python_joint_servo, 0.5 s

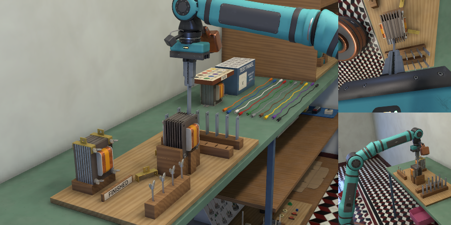R joints -8 14 68 2 97 89, 786 107 292, 0 4 -100, 99 15 0, 3. Base. Camera -61 1214 653, 61 -73 -31, -77 -64 -3
arm.servo_j([-0.134, 0.248, 1.195, 0.042, 1.691, 1.556])
arm.gripper.move(0.003)
base.move(0.000, 0.000, 0.000)

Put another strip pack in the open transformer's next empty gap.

arm.servo_j([-0.145, 0.231, 1.349, 0.032, 1.555, 1.560])
arm.gripper.move(0.000)
